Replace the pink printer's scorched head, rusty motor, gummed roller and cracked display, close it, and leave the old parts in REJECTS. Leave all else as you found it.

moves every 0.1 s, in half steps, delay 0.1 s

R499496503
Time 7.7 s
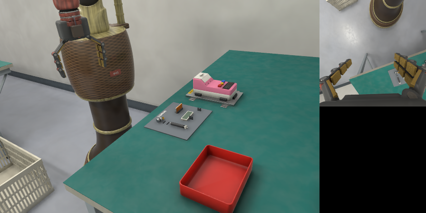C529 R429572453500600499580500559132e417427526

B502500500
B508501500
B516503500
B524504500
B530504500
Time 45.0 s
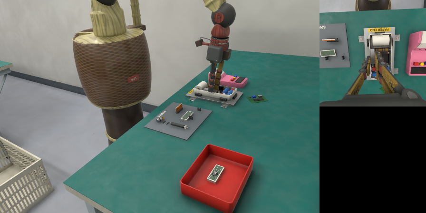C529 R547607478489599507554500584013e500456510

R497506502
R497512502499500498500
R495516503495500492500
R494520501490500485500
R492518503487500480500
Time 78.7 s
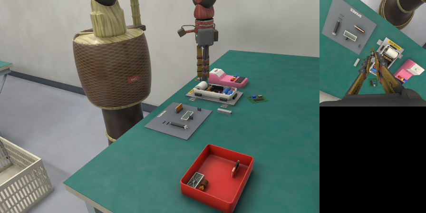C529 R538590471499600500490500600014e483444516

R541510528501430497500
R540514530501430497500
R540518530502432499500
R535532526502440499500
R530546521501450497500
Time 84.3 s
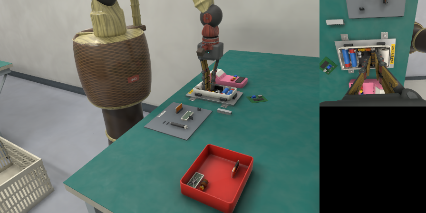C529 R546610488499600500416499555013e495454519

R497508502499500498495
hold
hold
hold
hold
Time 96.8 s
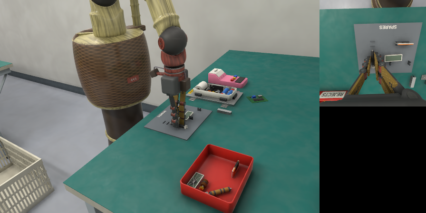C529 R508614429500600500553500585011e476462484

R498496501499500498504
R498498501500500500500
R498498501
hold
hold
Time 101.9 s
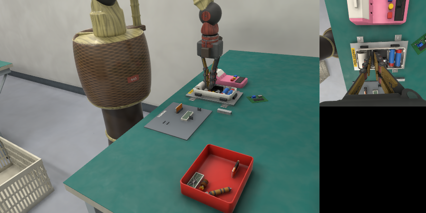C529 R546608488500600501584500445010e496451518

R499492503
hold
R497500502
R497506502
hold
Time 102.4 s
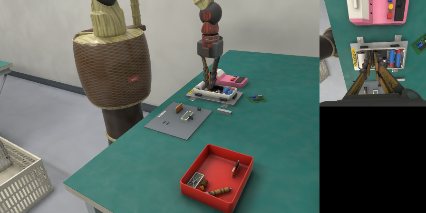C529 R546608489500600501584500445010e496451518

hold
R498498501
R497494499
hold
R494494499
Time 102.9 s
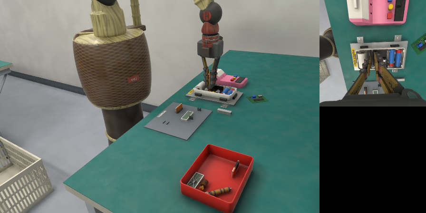C529 R546607488500600500584500445010e496451518

R494500499
R496504498
R497504499
hold
hold
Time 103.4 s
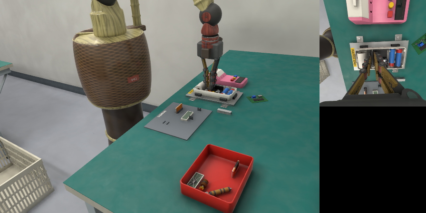C529 R546609488500600500584500445010e496452518

hold
hold
hold
R496496500
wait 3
R498502501
R498506501
R498508501
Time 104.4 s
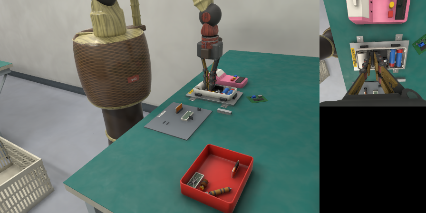C529 R546610488500600500584500445010e497452518

R498506501
R497504502
R497502502500500500510
R497502502502500499504
Re486518508
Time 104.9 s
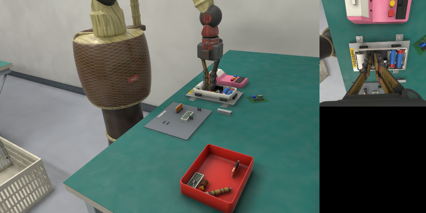C529 R546610488500600500584500445010e497453518

R497492502
R497478502500500500511
R497458499
R498446497501496497500
R499448484502478499500
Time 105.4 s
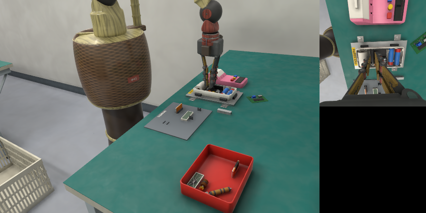C529 R546605488500600500584500446014e494451519

R502458466500460500500
R509470450500446500500
R510482444501438502500
R508488441500436500500
R508490441500436500500
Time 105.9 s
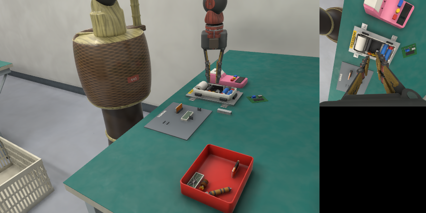C529 R548596475500600500600500494021e492448515

R506494442500436500500
R509496443499434498500
R508500441499434498500
R508502441499436498500
R508506441500436500500
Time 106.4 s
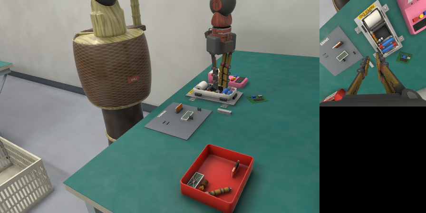C529 R551596460500600500588500547021e493452508

R508512445500436500500
R506522454499446498500
R502532466499460498500
R500532481499478498500
R497528495
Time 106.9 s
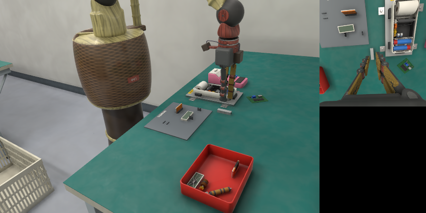C529 R553603447500600501556500583021e496460499

R498516501
R498502501
hold
hold
R496508500500498500500
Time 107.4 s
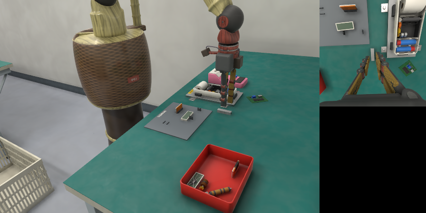C529 R553606447500600500555500583022e497463498

R496518500
R497526502
R497526502
R497522502
R497516499
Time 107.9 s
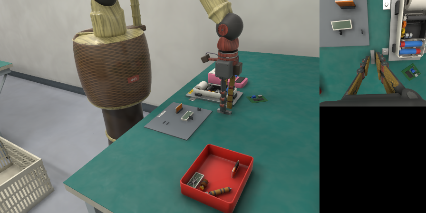C529 R553613447499600501554500584021e499467496

hold
hold
hold
R497496502500500500479
hold
hold
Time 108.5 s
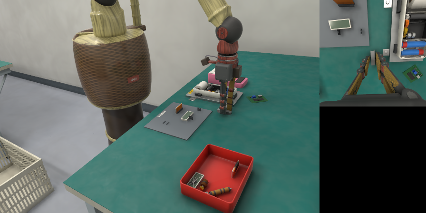C529 R553615447500600500554500584021e500469496

hold
hold
hold
hold
hold
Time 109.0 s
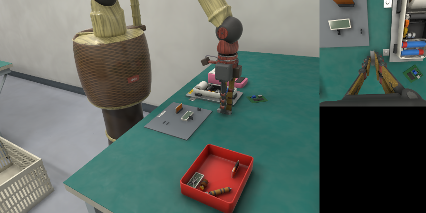C529 R553615447500600500554500584013e500469496

hold
hold
hold
hold
R498486501
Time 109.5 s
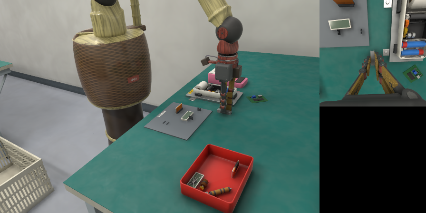C529 R553615447500600500554500584013e500469496

R498474501
R497458499
R496450500
R498440501
R499442506
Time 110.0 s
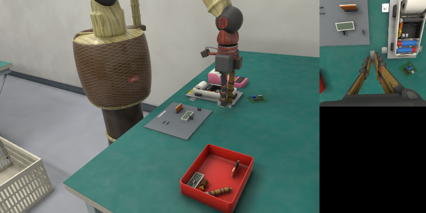C529 R553606447500600500554500584013e497463498

R500452526
R499468552
R501482577
R501492589
R501506584
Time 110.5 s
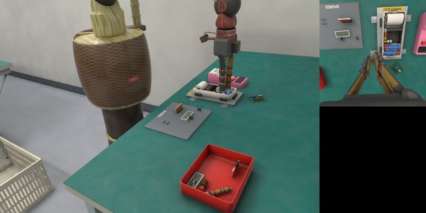C529 R554597460500600500554500584013e495454506

R501514570
R498520542
R496522517
R498512504
R498502501
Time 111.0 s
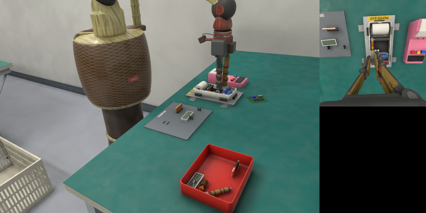C529 R554602473499600501554500584013e497454512

hold
hold
hold
R487498506
R478502514
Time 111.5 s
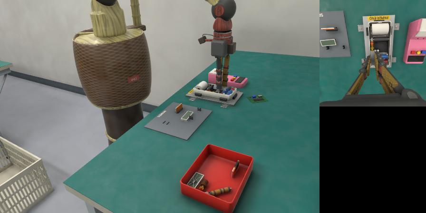C529 R554602473500600500554500584013e497453512

R466504521
R460504527
R465504524
R475502516500502500500
R485502507
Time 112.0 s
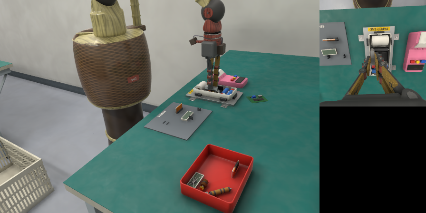C529 R546604479500600500554500584013e494451514

R494502501
R500502500
R498504501
R497506502
R496506500
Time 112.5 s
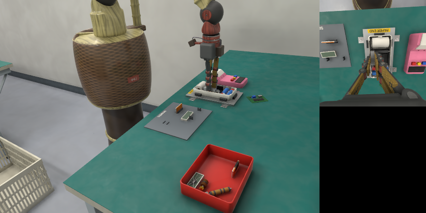C529 R545606479500600500555500583013e494451514

R497504499
hold
hold
hold
R498504501
R498508501
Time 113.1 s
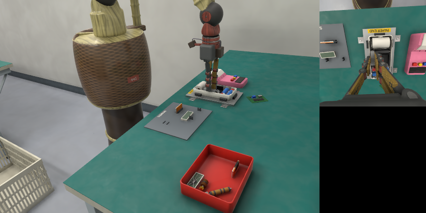C529 R545607479500600500555500583013e494452514

R497514502
R497518502
hold
R497518502
hold
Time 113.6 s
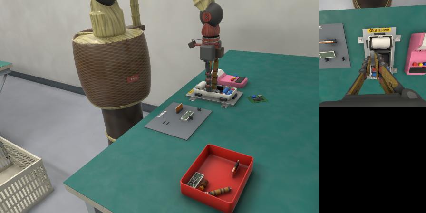C529 R545607479500600500555500583012e495453513

hold
R497508502
R495500503500500500510
R495498503500500500507
hold
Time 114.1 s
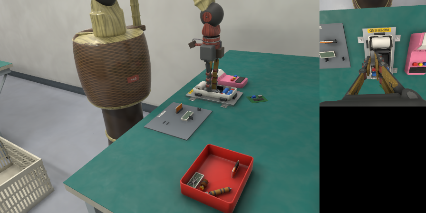C529 R545607479500600500555500584012e495453513

hold
hold
hold
R496496500
R496488500
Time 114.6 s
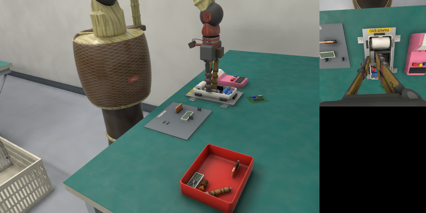C529 R545607479500600500555500584019e495452514

R497474499500498500495
R492460495500492500500
R485454491500484500500
R471460480500464500500
R457472473500446500500
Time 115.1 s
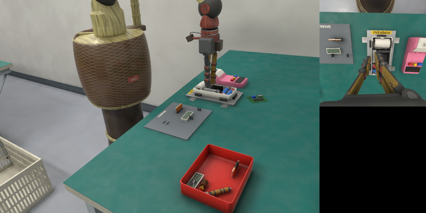C529 R543599478500600500546500589015e491448515

R452482469502436499500
R448488466502434499500
R448492466500436500500
R448494466498436501500
R448498466498434501500
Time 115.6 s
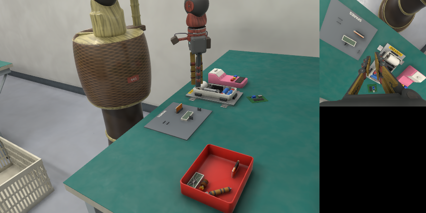C529 R530596469500600500489500599015e483444512

R448500466500434500500
R448502466500434500500
R451506467500436500500
R452512469500436500500
R457518473500442500500
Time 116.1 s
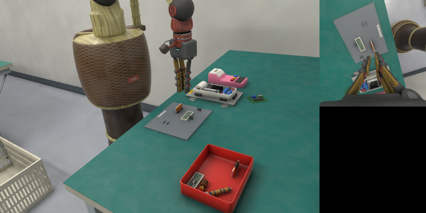C529 R516598459500600501433500574015e477443506

R470522481498460501500
R482524490497480499500
R493514497
hold
R498496501500500500500
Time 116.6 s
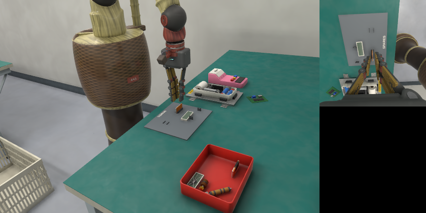C529 R511603455500600500416500555015e475447502

hold
hold
R497506499
R498516501
R498524501
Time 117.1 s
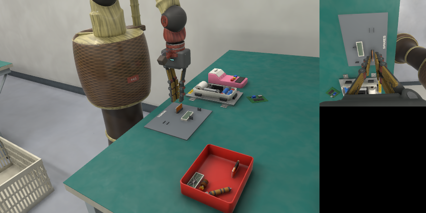C529 R511604455500600500416500555015e476447501

R498526501
R497524502
R497516502
Re495526508
R497498499
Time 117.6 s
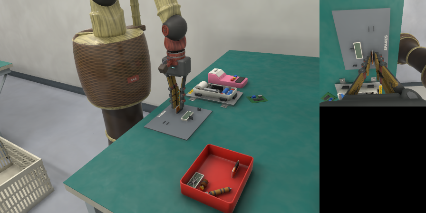C529 R511611455500600500416500555015e478452498

hold
hold
R498498501500500500486
R498498501
hold
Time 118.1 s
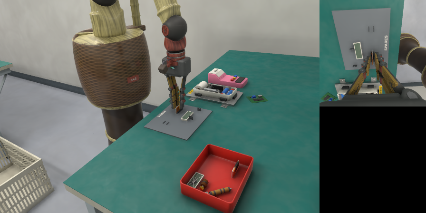C529 R511611455500600500416500555015e477453499

hold
hold
hold
hold
hold
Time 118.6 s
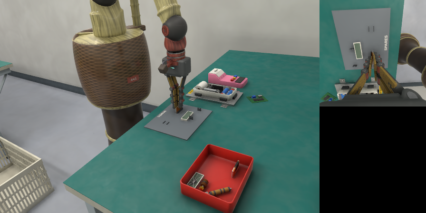C529 R511611455500600500416500555004e477453499

hold
hold
hold
hold
R497486499
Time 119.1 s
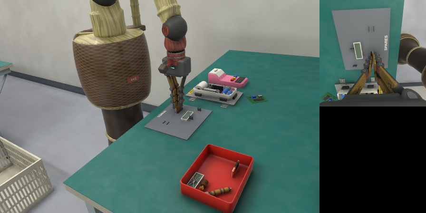C529 R511611455500600500416500555003e477453499

R497472499
R498456501
R498446504
R503438505
R511438510
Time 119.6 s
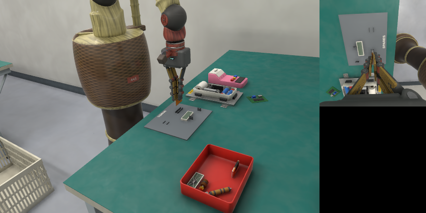C529 R511601456500600500416500555003e475447503

R532450529
R554464549
R568476559
R571486564
R572494566
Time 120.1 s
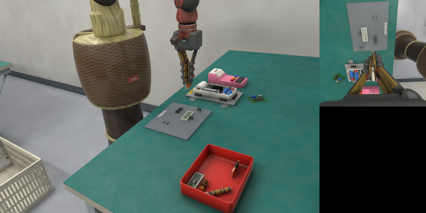C529 R526591469499600499416500555003e478440514

R571500564
R571508564
R567516562
R552530550
R537540533
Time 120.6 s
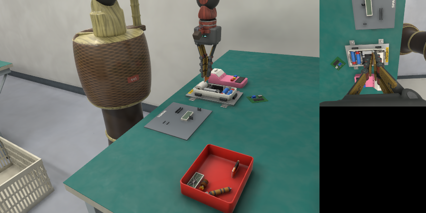C529 R544594484499600500416499555003e487443520

R517540516
R502530503
R496514500499500498500
hold
hold
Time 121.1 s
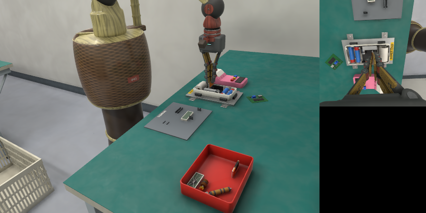C529 R547602487500600500416500555003e494449520

hold
R497500502
R497504502
R496510500
R497512499
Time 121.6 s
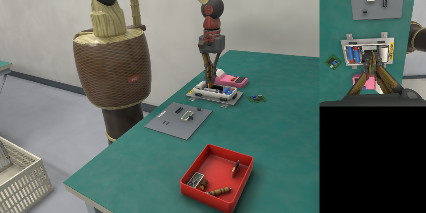C529 R547603488500600500416500555003e494449520

R497514499
R498512501
R497506502
Re496518500
R497496499
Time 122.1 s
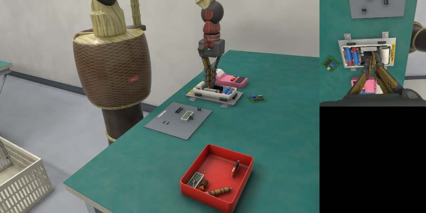C529 R547607488500600500416500555003e496451519

hold
hold
R498502501
R498508501
hold
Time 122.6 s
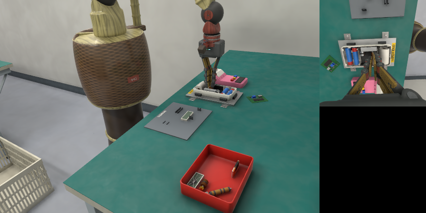C529 R547608488500600500416500555003e495452519

R497498499500500500510
R496498500500500500506
hold
hold
hold
hold
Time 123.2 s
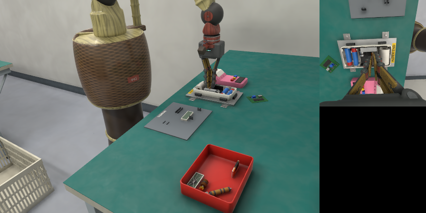C529 R547608488500600500416500555008e495453519

R498494501
R498484501
R497472499500502500540
R494456494500506500540
R489446486500514500540
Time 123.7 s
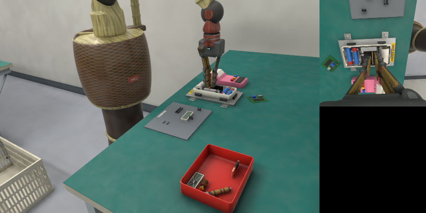C529 R547606488500600500417500555012e494451519

R473452465500536500540
R461464444500556500540
R453476432500566500540
R454482430500568500536
R451490432499568503500
